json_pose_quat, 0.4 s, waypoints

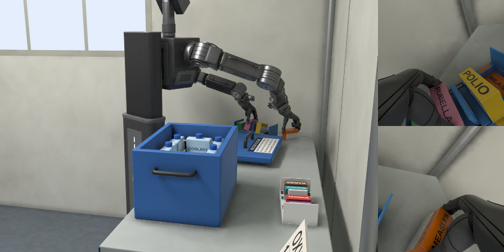R 588 -349 48, 0 0 -100, 95 -32 0, 78, tips 13 -8 104, 20 85 105, 5 80 105, -8 34 56, -18 33 50. L 538 -132 70, -6 -16 -98, -98 -16 9, 74, tips 12 4 105, 21 -84 106, 5 -79 105, -9 -36 47, -18 -35 42. Base. Camera -1266 -1551 580, 66 71 -23, 73 -68 0
{"right": {"position": [0.588, -0.349, 0.048], "rotation": [0.001, 0.813, 0.582, 0.001], "gripper": 0.078, "thumb": [0.013, -0.008, 0.104], "index": [0.020, 0.085, 0.105], "middle": [0.005, 0.080, 0.105], "ring": [-0.008, 0.034, 0.056], "little": [-0.018, 0.033, 0.050]}, "left": {"position": [0.538, -0.132, 0.070], "rotation": [0.083, 0.759, -0.645, 0.031], "gripper": 0.074, "thumb": [0.012, 0.004, 0.105], "index": [0.021, -0.084, 0.106], "middle": [0.005, -0.079, 0.105], "ring": [-0.009, -0.036, 0.047], "little": [-0.018, -0.035, 0.042]}, "base": [0.000, 0.000, 0.000]}

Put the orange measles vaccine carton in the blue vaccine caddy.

{"right": {"position": [0.588, -0.349, 0.049], "gripper": 0.058, "thumb": [0.013, 0.005, 0.106], "index": [0.019, 0.079, 0.106], "middle": [0.005, 0.074, 0.105], "ring": [-0.008, 0.034, 0.053], "little": [-0.017, 0.033, 0.048]}, "left": {"position": [0.532, -0.124, 0.055], "rotation": [0.110, 0.753, -0.639, 0.112], "gripper": 0.058, "thumb": [0.013, -0.009, 0.107], "index": [0.019, -0.079, 0.107], "middle": [0.005, -0.076, 0.105], "ring": [-0.009, -0.036, 0.046]}}
